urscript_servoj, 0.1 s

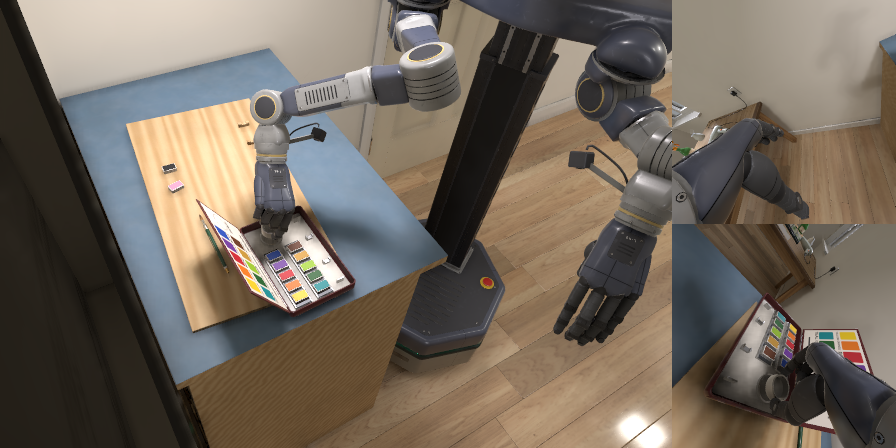R joints -25 99 113 93 -59 -77 -135, 543 -262 51, 20 -16 -97, 61 79 -1, 21, tips 15 22 124, 16 71 126, 6 45 63, -10 43 56, -22 42 51. L joints 51 81 -50 95 60 -99 28, 537 282 247, 0 0 -100, -100 0 0, 96, tips 15 12 123, 21 -106 124, 4 -106 125, -13 -107 122, -28 -104 102. Torso joints 520. Base. Camera 1093 145 877, -58 -28 -76, -51 86 8
servoj([-0.4289, 1.7362, 1.9736, 1.6230, -1.0261, -1.3407, -2.3570]) # right
rq_move(200) # right
set_thumb([0.015, 0.022, 0.124]) # right
set_index([0.016, 0.071, 0.126]) # right
set_middle([0.006, 0.045, 0.063]) # right
set_ring([-0.010, 0.043, 0.056]) # right
set_little([-0.022, 0.042, 0.051]) # right
servoj([0.8946, 1.4068, -0.8697, 1.6561, 1.0518, -1.7225, 0.4852]) # left
rq_move(0) # left
set_thumb([0.015, 0.012, 0.123]) # left
set_index([0.021, -0.106, 0.124]) # left
set_middle([0.004, -0.106, 0.125]) # left
set_ring([-0.013, -0.107, 0.122]) # left
set_little([-0.028, -0.104, 0.102]) # left
set_torso([0.520])
set_base([0.000, 0.000, 0.0000])

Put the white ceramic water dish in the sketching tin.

servoj([-0.4297, 1.7282, 1.9785, 1.6225, -1.0175, -1.3380, -2.3614]) # right
rq_move(240) # right
set_thumb([0.016, 0.036, 0.121]) # right
set_index([0.017, 0.057, 0.122]) # right
set_middle([0.006, 0.044, 0.063]) # right
set_ring([-0.010, 0.042, 0.056]) # right
set_little([-0.021, 0.042, 0.051]) # right
